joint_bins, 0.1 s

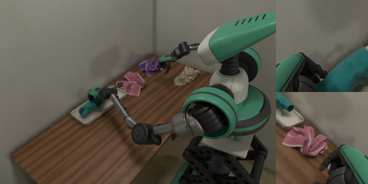R joints 66 77 -60 130 51 -65 53, 486 -241 929, 9 1 -100, 99 8 9, 13, tips 15 27 125, 16 66 125, 6 44 74, -10 40 66, -22 39 60. L joints 58 17 -41 65 17 -42 27, 752 125 847, 37 -5 -93, -92 13 -38, 28, tips 19 -12 126, 27 -55 127, 1 -53 128, -13 -53 122, -28 -50 110. Torso joints 222. Base. Camera -70 814 1708, 46 -63 -62, -83 -56 -4

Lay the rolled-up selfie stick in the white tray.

128 128 128 128 128 128 128 34 128 128 128 128 128 128 128 128 128 128 128 128 128 128 128 128 127 128 126 128 129 128 33 128 128 128 128 128 128 128 128 128 128 128 128 128 128 128 128 128 128 128
